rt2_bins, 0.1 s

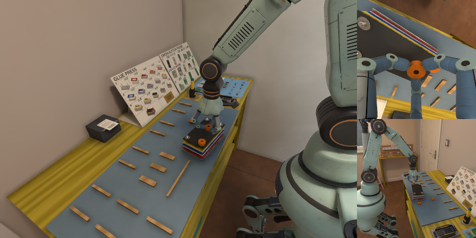R 341 13 136, 1 1 -100, 11 99 1, 24, tips 0 -21 131, 17 9 132, -18 9 131. Base. Camera 160 536 575, 43 -70 -58, -87 -49 -5

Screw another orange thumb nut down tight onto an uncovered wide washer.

0 126 115 128 128 128 165 238 128 128 128 128 128 128 128 128 128 128 128 128
